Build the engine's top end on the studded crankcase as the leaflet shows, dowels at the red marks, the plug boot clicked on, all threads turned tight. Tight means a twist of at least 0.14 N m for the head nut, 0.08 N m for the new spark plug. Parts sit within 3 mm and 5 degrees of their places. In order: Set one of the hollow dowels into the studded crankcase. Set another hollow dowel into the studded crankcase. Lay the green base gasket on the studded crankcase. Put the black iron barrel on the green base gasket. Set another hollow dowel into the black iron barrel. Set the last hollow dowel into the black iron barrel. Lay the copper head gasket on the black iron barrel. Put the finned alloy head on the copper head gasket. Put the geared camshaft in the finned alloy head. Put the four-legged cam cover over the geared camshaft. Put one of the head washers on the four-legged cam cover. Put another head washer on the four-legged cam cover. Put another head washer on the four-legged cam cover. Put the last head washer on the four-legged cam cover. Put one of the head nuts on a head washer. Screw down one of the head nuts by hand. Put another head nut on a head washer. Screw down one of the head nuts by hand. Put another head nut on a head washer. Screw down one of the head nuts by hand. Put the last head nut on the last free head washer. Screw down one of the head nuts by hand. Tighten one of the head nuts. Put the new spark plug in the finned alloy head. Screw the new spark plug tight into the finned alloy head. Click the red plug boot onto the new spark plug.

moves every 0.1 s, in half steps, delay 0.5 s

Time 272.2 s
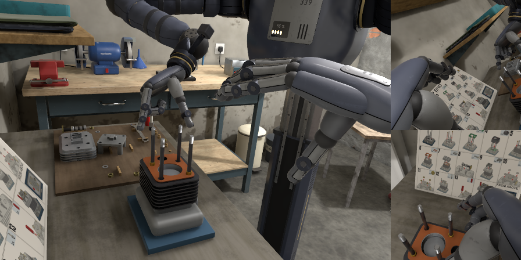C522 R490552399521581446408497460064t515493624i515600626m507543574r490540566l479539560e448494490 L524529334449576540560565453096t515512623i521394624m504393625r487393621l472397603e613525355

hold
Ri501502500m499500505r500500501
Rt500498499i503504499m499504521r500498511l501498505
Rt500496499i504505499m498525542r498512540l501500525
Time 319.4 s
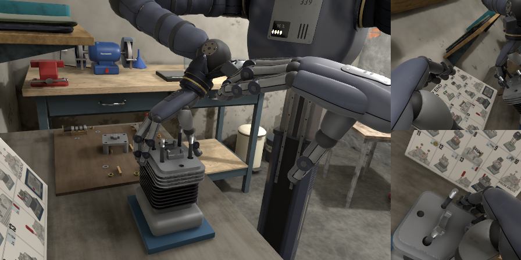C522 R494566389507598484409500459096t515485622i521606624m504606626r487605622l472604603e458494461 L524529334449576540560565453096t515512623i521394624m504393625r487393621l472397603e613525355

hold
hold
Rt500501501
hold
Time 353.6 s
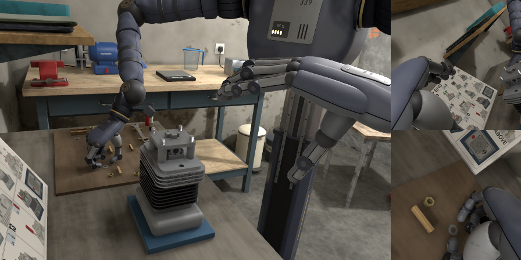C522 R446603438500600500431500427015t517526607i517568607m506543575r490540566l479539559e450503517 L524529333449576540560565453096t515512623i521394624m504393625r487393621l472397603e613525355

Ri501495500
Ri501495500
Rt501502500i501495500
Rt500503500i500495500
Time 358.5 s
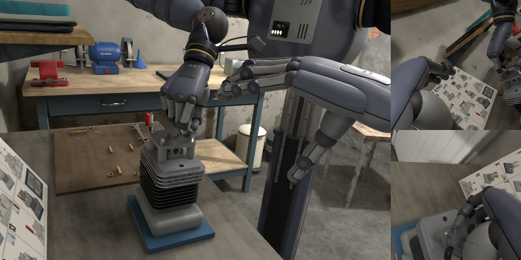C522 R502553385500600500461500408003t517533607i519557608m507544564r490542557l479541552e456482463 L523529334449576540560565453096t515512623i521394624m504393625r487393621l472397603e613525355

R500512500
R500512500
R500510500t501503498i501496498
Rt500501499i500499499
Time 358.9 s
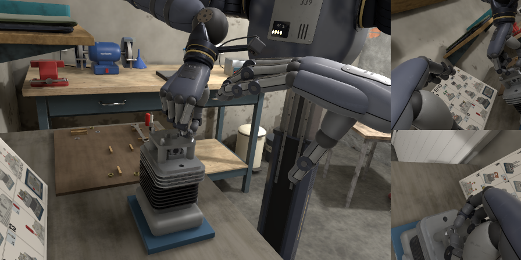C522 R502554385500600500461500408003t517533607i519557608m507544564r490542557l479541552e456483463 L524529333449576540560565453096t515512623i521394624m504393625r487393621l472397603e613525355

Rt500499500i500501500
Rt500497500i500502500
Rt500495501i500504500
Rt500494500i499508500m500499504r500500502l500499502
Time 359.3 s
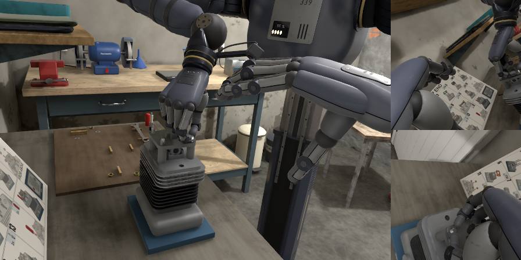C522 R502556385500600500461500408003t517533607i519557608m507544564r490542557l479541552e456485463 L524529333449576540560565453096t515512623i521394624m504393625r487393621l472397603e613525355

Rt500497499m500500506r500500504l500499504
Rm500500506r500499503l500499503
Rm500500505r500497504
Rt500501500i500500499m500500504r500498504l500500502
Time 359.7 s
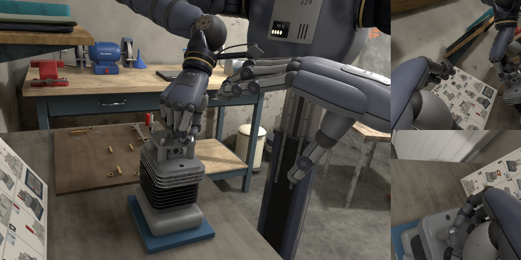C522 R502557385500600500461500408004t518532607i519558608m507544564r490542557l479541552e456485463 L524529334449576540560565453096t515512623i521394624m504393625r487393621l472397603e613525355

hold
hold
R497484503r500501501l500500502
R493466508500502500500r500501501
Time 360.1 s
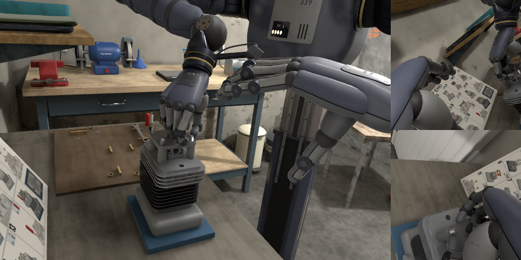C522 R502557385500600500461500408013t518527606i518566608m507544571r490541561l478540555e456485463 L524529333449576540560565453096t515512623i521394624m504393625r487393621l472397603e613525355

R479454521500506500500r500501501e490466524
R464454535500510500500i500501500l501499501e482464543
R452468552500514500500e477478560
R449490564500516500500e473494571
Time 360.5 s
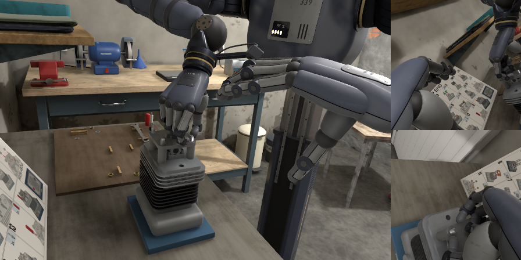C522 R502557385500600500461500408012t518528606i518566607m507544574r490539564l478540557e456485463 L524529333449576540560565453096t515512623i521394624m504393625r487393621l472397603e613525355

R448510565500514500500e479506569
R451528564500512500500t500499500e480512569
R456544568502512501500
R459554571502514501500
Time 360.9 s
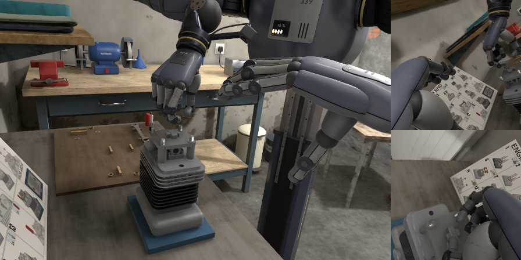C522 R496547390500600500456500410012t518528606i518566607m507544574r490540566l478539559e454479469 L524529333449576540560565453096t515512623i521394624m504393625r487393621l472397603e613525355

R465564571500514500500
R476574570500514500500
R488580565500514500500
R500582561500514500500e502544528
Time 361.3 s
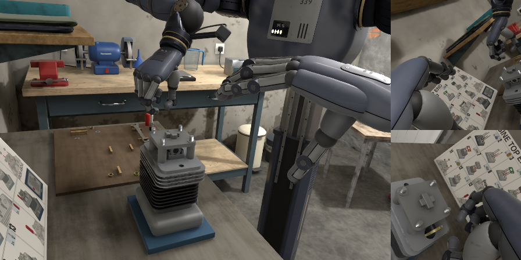C522 R487549403500600499447499415013t518528606i518567607m507544574r490540566l479539559e449479484 L523529334449576540560565453096t515512623i521394624m504393625r487393621l472397603e613525355

R507580563502512501500
R514576569502508501500i500501500
R518568577500504500500
R519562579
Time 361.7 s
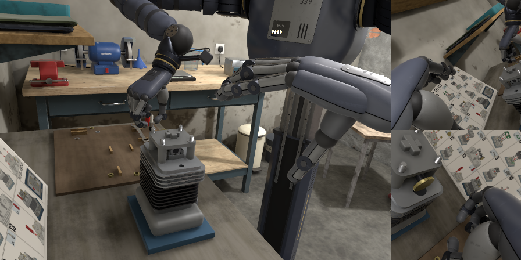C522 R479565420500600500438500422013t518527606i518567607m507544574r490540566l479539559e447488499 L523529334449576540560565453096t515512623i521394624m504393625r487393621l472397603e613525355

R516558568e514538550
R514556550
R508548528
R503536509
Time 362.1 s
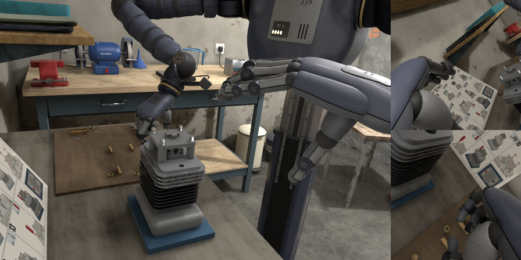C522 R481583435500600500432500427013t518527606i518567607m507544574r490540566l479539559e448498506 L524529333449576540560565453096t515512623i521394624m504393625r487393621l472397603e613525355

R502520501
hold
R500500500
hold
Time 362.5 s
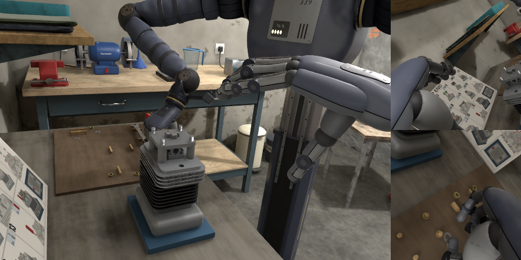C522 R484594447500600500432500427014t518527606i518568608m507544574r490540566l479539559e451507516 L524529334449576540560565453096t515512623i521394624m504393625r487393621l472397603e613525355

R498500499
R494508500
R489514503
R486518504
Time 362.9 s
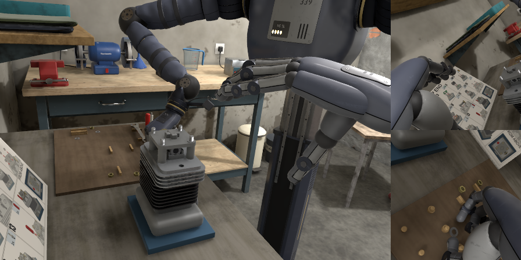C522 R485599448500600500432500427014t518527606i518568608m507544574r490540566l479539559e452509515 L524529333449576540560565453096t515512623i521394624m504393625r487393621l472397603e613525355

R487518502
R489516501
R492514500
hold
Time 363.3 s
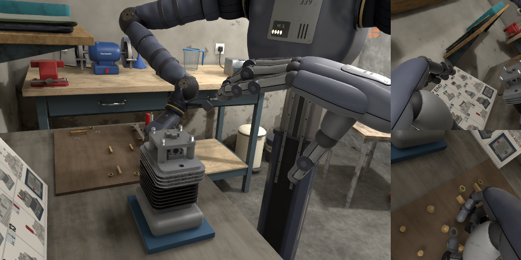C522 R484600448500600500432500427014t518527606i518568608m507544574r490540566l479539559e452509515 L524529333449576540560565453096t515512623i521394624m504393625r487393621l472397603e613525355

hold
Rt500504500i500497501
Rt500505500i500496501
Ri500495500
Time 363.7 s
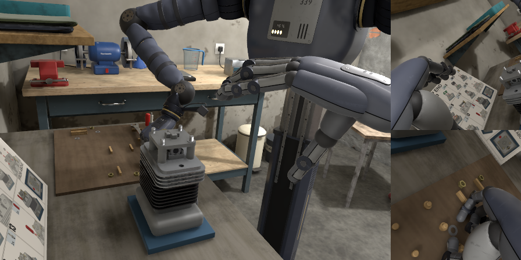C522 R481603449500600500432500427014t518527606i518568608m507544574r490540566l479539559e452510516 L524529334449576540560565453096t515512623i521394624m504393625r487393621l472397603e613525355

R499502502i500495500
Rt500501500i501495500
Rt500501500i501495500
Rt500502500i501495500
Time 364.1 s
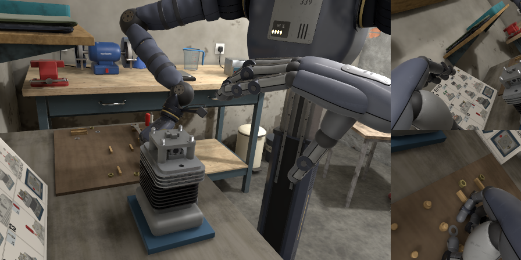C522 R481604449500600500432500427011t518529606i518566608m507544574r490540566l479539559e452511516 L524529334449576540560565453096t515512623i521394624m504393625r487393621l472397603e613525355

Rt500503500i500495500
Rt500499500i499500500
Rt500502498i500498498m500500499r500500499l500500499
Rt501503498i501497498m500500497r500500497l500500497
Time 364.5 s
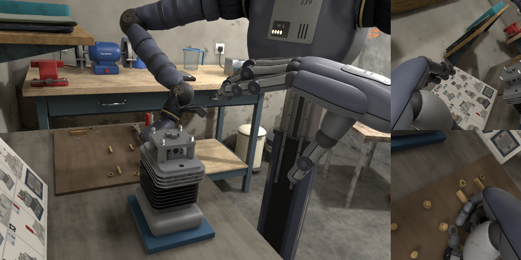C522 R481604449500600500432500427005t518532606i518561608m507544574r490540566l479539559e452510516 L524529333449576540560565453096t515512623i521394624m504393625r487393621l472397603e613525355

Rl501500497
Rt500504498m500500497r500500497
Rm500500497r500500497l501501498
Rm500500497l500500498
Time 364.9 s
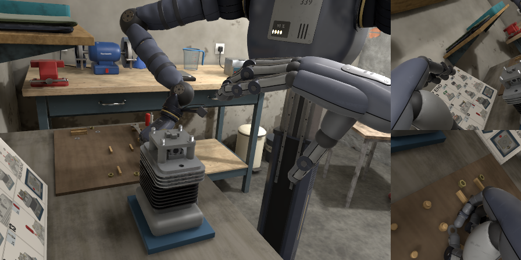C522 R481604449500600500432500427003t518533607i518558608m507544574r490540566l479539559e452510516 L524529333449576540560565453096t515512623i521394624m504393625r487393621l472397603e613525355

R501498498t500503498m500500497r500500497l500500498
R501488498m500500497r500501497l500501498
R500474494
R497460482i500495498m500501498l500501499e491476495
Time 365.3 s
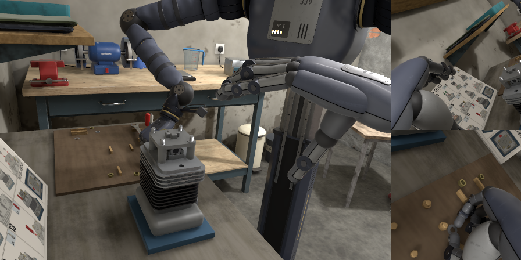C522 R481604449500600500432500427003t518533606i519558607m507544570r490540562l479539556e452510516 L524529334449576540560565453096t515512623i521394624m504393625r487393621l472397603e613525355

R496450467500498500500
R493442454500494500500t500502499i500496498m500500499r500501499
R494438446500494500500t500501499i501497498m500499501r500501500
R495436444500494500500m500499502r500501501l500500501
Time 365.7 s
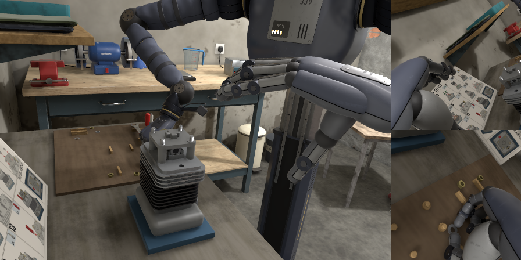C522 R481603449500600500432500427003t518534606i519558608m507544566r490541559l479540553e452510516 L523529333449576540560565453096t515512623i521394624m504393625r487393621l472397603e613525355

R494436446500494500500e489464467
R496434446500492500500m500500502r500500502
R498434445500492500500
R499436443500492500500
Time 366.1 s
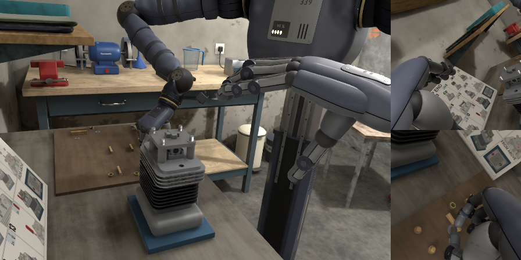C522 R480591441500600500434500425003t518534606i518558608m507545565r490541558l478541553e450505515 L524529334449576540560565453096t515512623i521394624m504393625r487393621l472397603e613525355

R501438444500490500500
R503440442500490500500e499462456
R506442441500490500500
R508444440500490500500l501499501
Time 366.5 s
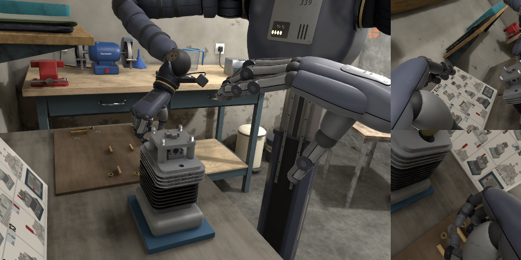C522 R478577429500600500438500422003t518533606i519558608m507544567r490542560l478541554e448498508 L524529334449576540560565453096t515512623i521394624m504393625r487393621l472397603e613525355

R510450442500490500500
R509460452500490500500
R508468463500492500500
R508474469500494500500
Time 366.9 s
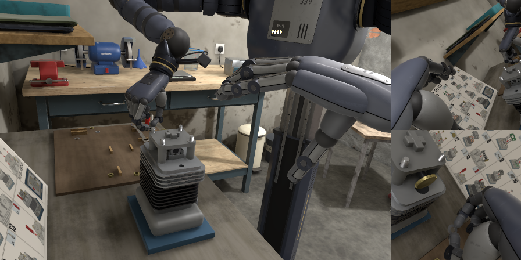C522 R479563416500600500443500418003t518533606i519558608m507544568r490542560l478541554e447490500 L523529334449576540560565453096t515512623i521394624m504393625r487393621l472397603e613525355

R508476469498494499500e506480475
R506478468498494499500e508482473
R506482466500492500500
R508494467500490500500
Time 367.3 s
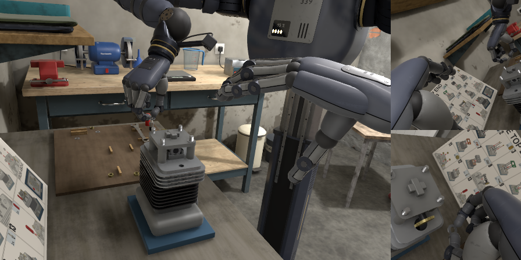C522 R481554405500600500450500414003t518533606i519558608m507544568r490542560l479540555e448484491 L524529333449576540560565453096t515512623i521394624m504393625r487393621l472397603e613525355

R507510471500488500500
R505524483500490500500
R502528494
R500518500
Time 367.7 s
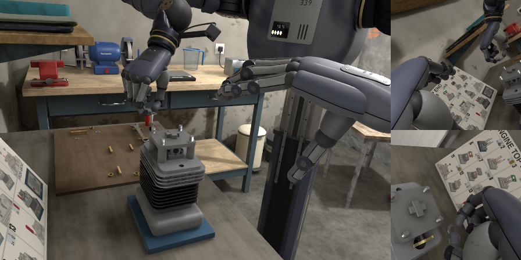C522 R482549398500600500454500411003t518533606i519558608m507544568r490542560l479540555e449480486 L524529334449576540560565453096t515512623i521394624m504393625r487393621l472397603e613526355

hold
R500500500
hold
hold
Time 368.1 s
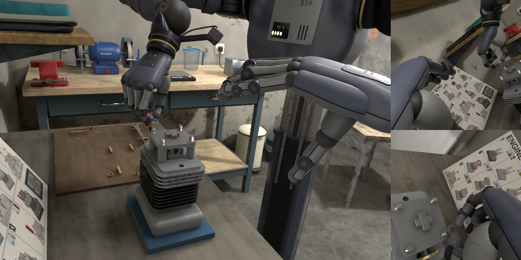C522 R483551392500600500460500408003t518533606i519558608m507544568r490542560l479540555e450481481 L524529333449576540560565453096t515512623i521394624m504393625r487393621l472397603e613526355

R499506502
R499510504
R499512502
R500514500
R500514500
R500510500t500501500
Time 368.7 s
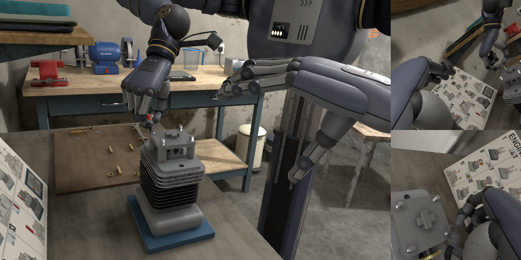C522 R483553392500600500460500408003t518533606i519558608m507544568r490542560l479540555e450483481 L524529333449576540560565453096t515512623i521394624m504393625r487393621l472397603e613526355

R500506500t500501500i500499500
Rt500499500i500501500
Rt500498500i500503500
Rt500496500i500504500
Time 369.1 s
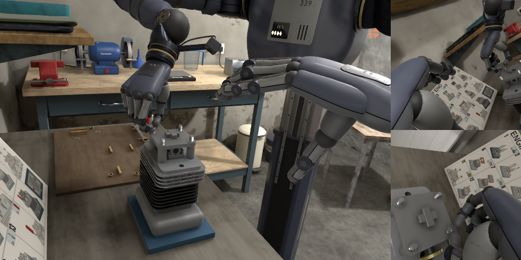C522 R483555393500600500460500408003t518533606i519558608m507544568r490542560l479540555e450484481 L524529334449576540560565453096t515512623i521394624m504393625r487393621l472397603e613526355

Rt500494500i499507500m500500501r500500501l500500501
Rt500497500m500500504r500499503l500500502
Ri499504500m500500505r500498503l500499503
Rr500499503
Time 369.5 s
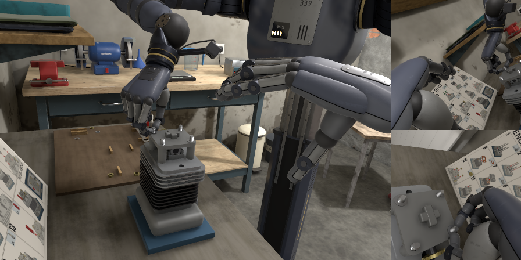C522 R483557392500600500460500408003t518533607i519558608m507544568r490542560l479540555e450485480 L524529333449576540560565453096t515512623i521394624m504393625r487393621l472397603e613526355

Rm500500503l500500502
Rr500500502l500500502
hold
hold
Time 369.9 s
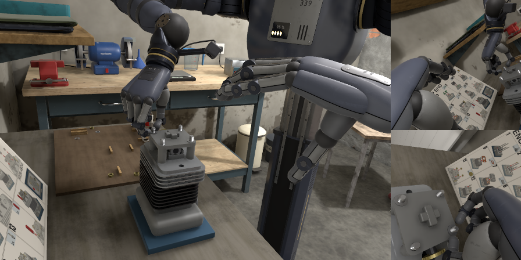C522 R483557392500600500460500408011t518528607i518564608m507544568r490542561l479540555e450486480 L524529333449576540560565453096t515512623i521394624m504393625r487393621l472397603e613526355

R499482502
R496466507500502500500e500478508
R484466516500508500500e496474520
R475476528500512500500
R466492535500514500500
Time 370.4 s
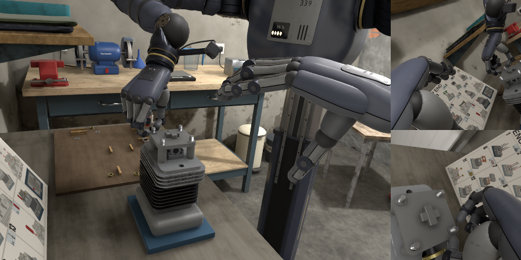C522 R483557392500600500460500408012t518528607i518566608m507544574r490540565l479539559e450486480 L524529333449576540560565453096t515512623i521394624m504393625r487393621l472397603e613526355

R465508539500514500500t500499500
R465516539500514500500
R467518540500512500500
R467518540500512500500e495502542
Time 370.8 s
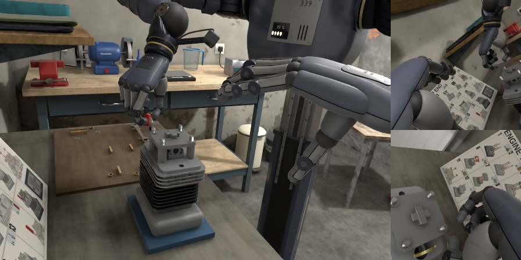C522 R481551395500600500457500410012t518528607i518566608m507544574r490540566l479539559e449482483 L524529333449576540560565453096t515512623i521394624m504393625r487393621l472397603e613526355

R466520542500514500500e498506539
R461524551502516501500e497514549
R452530560502518501500e499518563
R441532568500520500500e503510570
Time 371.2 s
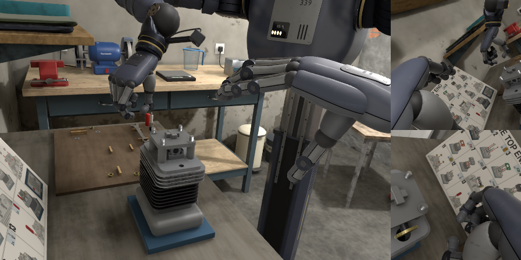C522 R473553403500600500448500415013t518527607i518566608m507544574r490540566l479539559e448483492 L523529334449576540560565453096t515512623i521394624m504393625r487393621l472397603e613526355

R439540573500520500500
R439538575500520500500
R440540578500522500500i500501500
R440538578500522500500
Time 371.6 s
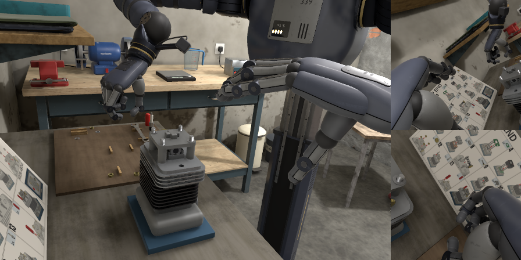C522 R465558413500600500439500421013t518527607i518566608m507544574r490540566l479539559e447485502 L524529333449576540560565453096t515512623i521394624m504393625r487393621l472397603e613525355

R440538578500520500500
R441540576500520500500e519502554
R440540578500520500500e519500546
R438540577499520502500
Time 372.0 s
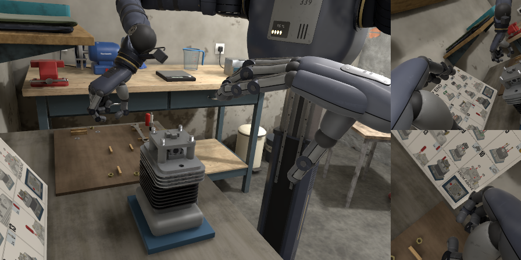C522 R452566430500600500427500432013t518527607i518566608m507544574r490540566l479539559e449488518 L523529334449576540560565453096t515512623i521394624m504393625r487393621l472397603e613525355

R442542578500520500500
R443540576500520500500
R441538576502520501500t500499500
R441540576502520501500
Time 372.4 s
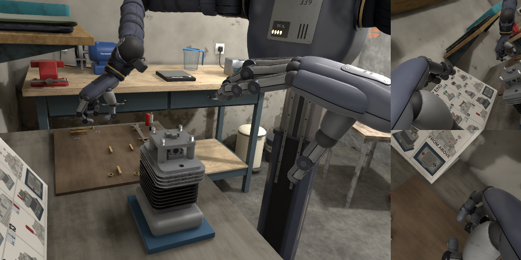C522 R439575447500600500417500444013t518527607i518567608m507544574r490540566l479539559e453490532 L524529334449576540560565453096t515512623i521394624m504393625r487393621l472397603e613525355

R444540573500518500500
R454540561499516502500
R467542544499512502500
R482540524500506500500
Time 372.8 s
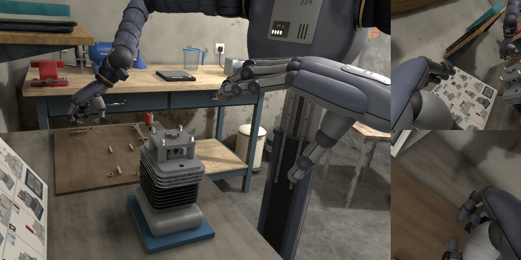C522 R426584464500600500410500457013t518527607i518567608m507544574r490540566l479539559e457491541 L524529334449576540560565453096t515512623i521394624m504393625r487393621l472397603e613525355

R493534508
R499520502
R500506500
hold
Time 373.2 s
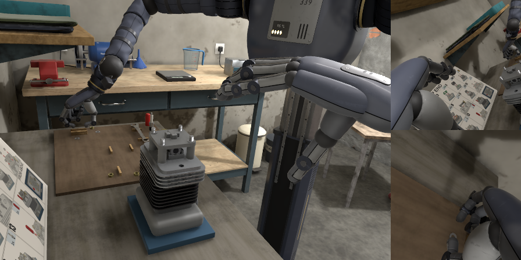C522 R415593478500600500405500469014t518526607i518567608m507544574r490540566l479539559e459492544 L524529334449576540560565453096t515512623i521394624m504393625r487393621l472397603e613525355

hold
R494510506
R488522511500502500500e492504485
R486526510
